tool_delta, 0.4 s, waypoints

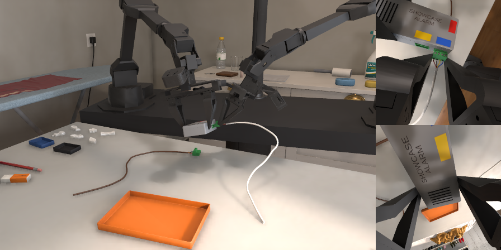R 19 264 778, 17 95 -27, 93 -24 -28, 56. L 90 272 837, -51 86 -6, 26 22 94, 20. Camera 1172, 0 32 95, 100 1 0

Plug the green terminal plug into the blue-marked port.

R501504500498501502499 L510512510509501489495
